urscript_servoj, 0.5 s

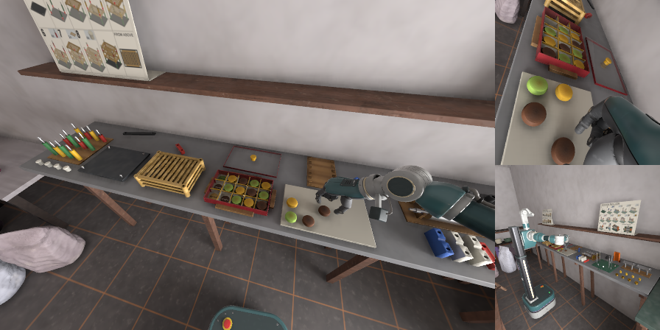R joints 78 77 -90 116 96 -47 -22, 455 -213 52, -1 0 -100, 55 83 -1, 27, tips 15 18 124, 15 76 125, 6 44 74, -10 40 66, -21 39 60. Torso joints 639. Base. Head 9 46. Camera 132 7 542, 69 11 -72, 15 -99 0
servoj([1.3686, 1.3425, -1.5641, 2.0326, 1.6750, -0.8168, -0.3905])
rq_move(182)
set_thumb([0.015, 0.018, 0.124])
set_index([0.015, 0.076, 0.125])
set_middle([0.006, 0.044, 0.074])
set_ring([-0.010, 0.040, 0.066])
set_little([-0.021, 0.039, 0.060])
set_torso([0.639])
set_base([0.000, 0.000, 0.0000])
set_head([0.1487, 0.7984])

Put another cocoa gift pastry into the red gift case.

servoj([1.3502, 1.3352, -1.5720, 2.0250, 1.6598, -0.7976, -0.3922])
set_little([-0.021, 0.039, 0.059])
set_base([0.000, 0.000, 0.0001])
